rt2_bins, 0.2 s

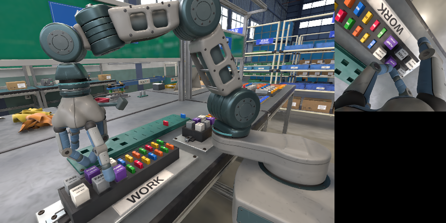R 448 366 109, 0 0 -100, 5 100 0, 0, tips 0 -4 156, 100 0 155, 0 8 157, -102 0 154. Base. Camera 69 504 326, 62 -73 -29, -77 -64 -4

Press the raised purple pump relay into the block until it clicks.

0 125 123 152 128 128 128 152 128 72 145 140 128 120 128 188 150 116 128 121 128 128 128
